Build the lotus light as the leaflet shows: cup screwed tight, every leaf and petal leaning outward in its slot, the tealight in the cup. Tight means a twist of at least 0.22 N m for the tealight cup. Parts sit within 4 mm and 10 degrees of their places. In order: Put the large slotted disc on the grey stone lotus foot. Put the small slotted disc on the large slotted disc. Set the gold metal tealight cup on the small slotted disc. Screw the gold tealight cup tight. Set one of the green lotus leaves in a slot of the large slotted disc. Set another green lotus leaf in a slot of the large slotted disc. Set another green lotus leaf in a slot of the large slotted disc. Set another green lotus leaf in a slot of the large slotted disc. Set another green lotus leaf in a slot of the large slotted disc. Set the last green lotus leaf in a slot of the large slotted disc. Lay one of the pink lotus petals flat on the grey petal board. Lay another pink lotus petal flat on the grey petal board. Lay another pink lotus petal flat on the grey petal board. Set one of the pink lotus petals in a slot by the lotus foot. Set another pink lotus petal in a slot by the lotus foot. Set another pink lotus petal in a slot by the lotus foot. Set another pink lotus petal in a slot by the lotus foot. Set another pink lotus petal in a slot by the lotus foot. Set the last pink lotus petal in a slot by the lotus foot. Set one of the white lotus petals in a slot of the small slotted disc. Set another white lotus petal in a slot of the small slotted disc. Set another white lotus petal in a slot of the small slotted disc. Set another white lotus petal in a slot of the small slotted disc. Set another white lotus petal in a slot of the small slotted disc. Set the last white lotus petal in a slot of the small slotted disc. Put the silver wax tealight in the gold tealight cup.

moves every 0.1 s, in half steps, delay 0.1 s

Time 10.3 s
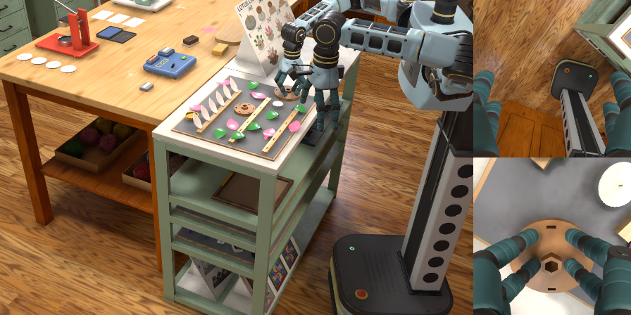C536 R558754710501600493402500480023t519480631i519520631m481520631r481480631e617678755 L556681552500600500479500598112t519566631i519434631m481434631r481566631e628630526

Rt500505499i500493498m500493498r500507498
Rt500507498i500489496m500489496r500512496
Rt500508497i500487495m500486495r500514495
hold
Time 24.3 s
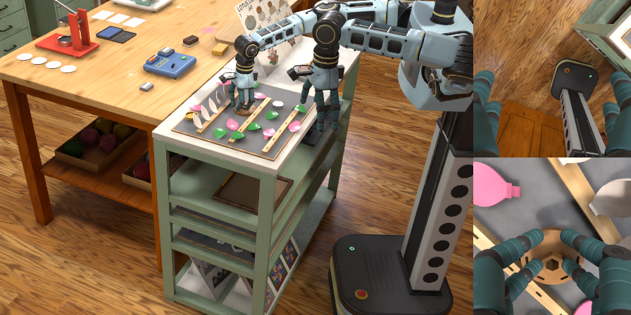C536 R512754682494600497456500590015t519484631i519516631m481518632r481482632e585682712 L556681552500600500479500598112t519566631i519434631m481434631r481566631e628631526

R504470503m500495498
R503466501
R503464501m500494498r500506498
R503466501m500494498
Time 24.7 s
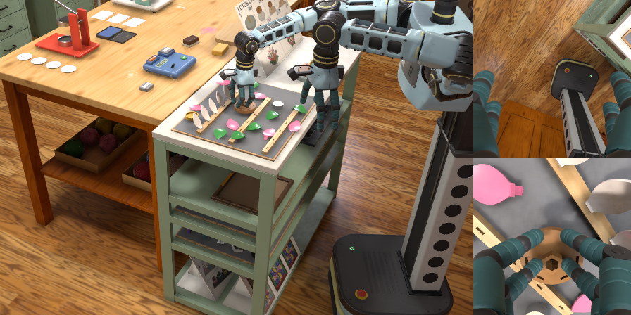C536 R512749682494600497456500590015t519484631i519516631m481518632r481482632e585680713 L556681552500600500479500598112t519566631i519434631m481434631r481566631e628631526

R504474503
Rm500494497r500507497
hold
Rm500493497
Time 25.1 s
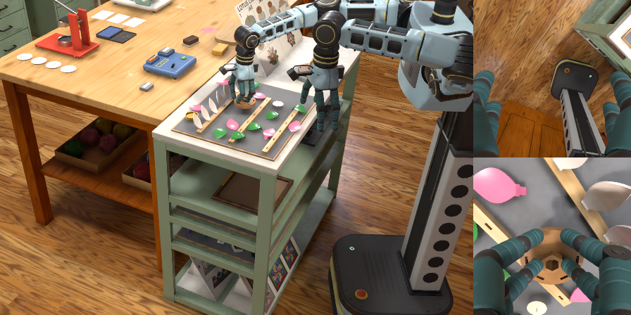C536 R512746682494600497456500590015t519484631i519516631m481518632r481482632e585678714 L556681552500600500479500598112t519566631i519434631m481434631r481566631e628631526

R503498501r500507497
hold
R504496505m500492497
R517486516r500508498
